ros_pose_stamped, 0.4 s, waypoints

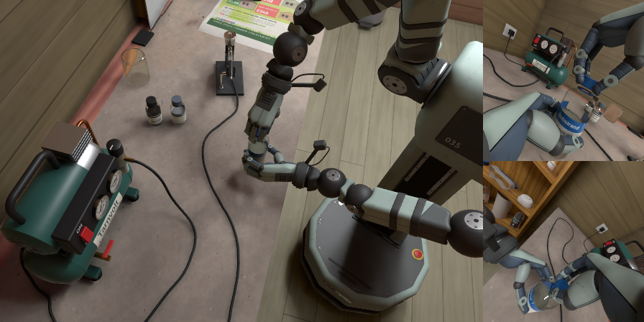R 381 -389 1055, 0 0 -100, 99 13 0, 15, tips 13 24 104, 17 49 104, 2 55 105, -11 47 102. L 379 -405 975, -33 -92 -19, -94 34 -1, 40, tips 12 -10 104, 17 -63 105, 3 -64 105, -11 -64 102. Camera 838 -140 1747, -45 -30 -84, -62 78 5
right_pose: {position: {x: 0.3806, y: -0.3893, z: 1.0545}, orientation: {x: 0.660, y: 0.752, z: 0.000, w: 0.001}}
right_gripper: {position: 0.0148}
right_thumb: {thumb_x: 0.0127, thumb_y: 0.0245, thumb_z: 0.1041}
right_index: {index_x: 0.0166, index_y: 0.0489, index_z: 0.1044}
right_middle: {middle_x: 0.0024, middle_y: 0.0548, middle_z: 0.1053}
right_ring: {ring_x: -0.0111, ring_y: 0.0468, ring_z: 0.1018}
left_pose: {position: {x: 0.3794, y: -0.4050, z: 0.9754}, orientation: {x: 0.439, y: -0.632, z: 0.370, w: 0.520}}
left_gripper: {position: 0.0402}
left_thumb: {thumb_x: 0.0123, thumb_y: -0.0103, thumb_z: 0.1042}
left_index: {index_x: 0.0173, index_y: -0.0625, index_z: 0.1052}
left_middle: {middle_x: 0.0034, middle_y: -0.0637, middle_z: 0.1047}
left_ring: {ring_x: -0.0108, ring_y: -0.0640, ring_z: 0.1018}

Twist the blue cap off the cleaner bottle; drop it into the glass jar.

right_pose: {position: {x: 0.3796, y: -0.3900, z: 1.0560}, orientation: {x: 0.300, y: 0.954, z: -0.001, w: 0.000}}
right_gripper: {position: 0.0003}
right_thumb: {thumb_x: 0.0114, thumb_y: 0.0498, thumb_z: 0.0933}
right_index: {index_x: 0.0164, index_y: 0.0387, index_z: 0.1002}
right_middle: {middle_x: 0.0040, middle_y: 0.0413, middle_z: 0.0997}
right_ring: {ring_x: -0.0105, ring_y: 0.0438, ring_z: 0.1006}
left_pose: {position: {x: 0.3839, y: -0.4024, z: 0.9752}, orientation: {x: 0.442, y: -0.632, z: 0.366, w: 0.521}}
left_gripper: {position: 0.0252}
left_thumb: {thumb_x: 0.0148, thumb_y: -0.0402, thumb_z: 0.0972}
left_index: {index_x: 0.0173, index_y: -0.0473, index_z: 0.1012}
left_middle: {middle_x: 0.0034, middle_y: -0.0542, middle_z: 0.1027}
left_ring: {ring_x: -0.0105, ring_y: -0.0598, ring_z: 0.1013}
